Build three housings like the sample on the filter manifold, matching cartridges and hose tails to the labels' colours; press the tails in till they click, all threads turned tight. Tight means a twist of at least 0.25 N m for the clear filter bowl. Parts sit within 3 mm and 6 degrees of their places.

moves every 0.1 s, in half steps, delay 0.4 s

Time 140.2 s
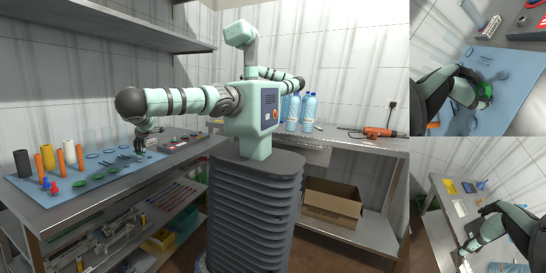C515 R578517614500600500511500599081t513490603i518589604m503590605e644494566 L425581481500600500567500426040t513488604i520436605m505436605e447515394

L550480594500510500500
L550480594500510500500
L549482593502512501500
L551482592502512501500
L551482592502510501500
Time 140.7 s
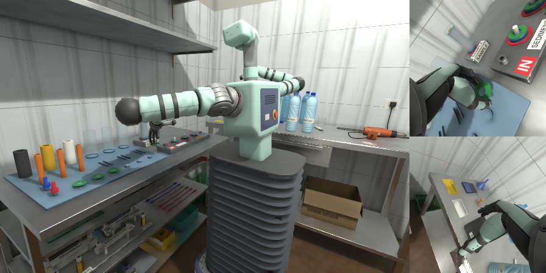C515 R578517614500600500511500599081t513490603i518589604m503590605e644494566 L438577506500600500560500420040t513488604i520436605m505436605e438524417

L551486592500510500500
L554490591501510498500
L556492590503512499500
L555492588502512501500
L555494588502510501500
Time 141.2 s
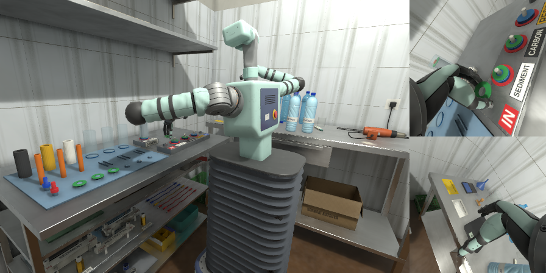C515 R578517614500600500511500599081t513490603i518589604m503590605e644494566 L452572533500600499551500414040t513488604i520436605m505436605e438528445

L555494588503510499500
L555494590503512499500
L556494590502512501500
L554496587502510501500
L549500578504510500500
